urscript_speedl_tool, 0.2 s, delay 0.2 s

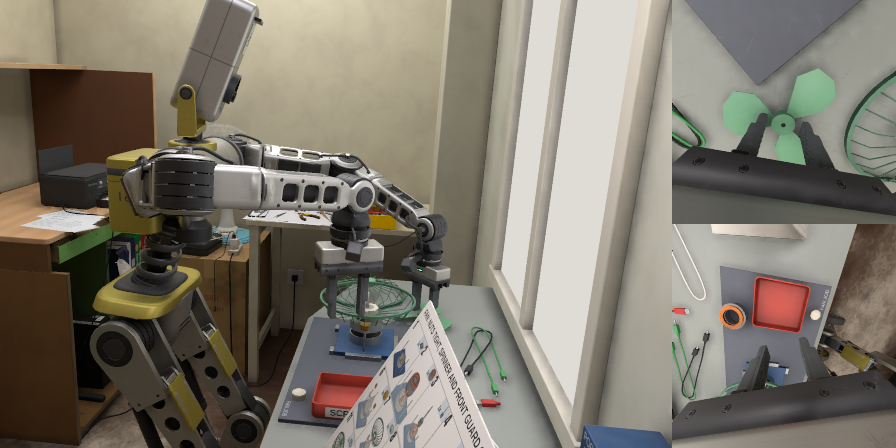R 36 403 976, 0 100 0, -96 0 -28, 42. L 241 554 1361, 0 100 0, -56 0 83, 46. Base. Camera 579, 1 25 97, 100 -4 0

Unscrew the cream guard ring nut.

speedl(in_tool([0.000, 0.000, 0.000, 0.00, 0.00, 0.00]), a=5) # right
rq_move(158) # right
speedl(in_tool([0.080, -0.026, -0.202, 0.01, 0.00, 0.41]), a=5) # left
rq_move(148) # left
set_base([0.000, 0.000, 0.00])
